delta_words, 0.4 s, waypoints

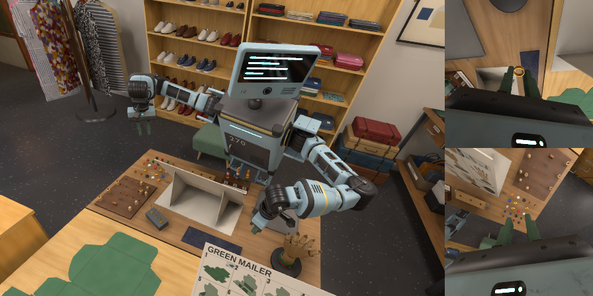R -306 583 845, 0 100 0, -95 0 -32, 26. L 206 741 479, -12 99 9, -64 -1 -76, 22. Base. Camera 1703, 6 60 80, 100 -10 0

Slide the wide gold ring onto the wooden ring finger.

R right 0 L right 137 up 85 near 35 tipnear 1 ccw 15 tipright 1 close 22 B500500500
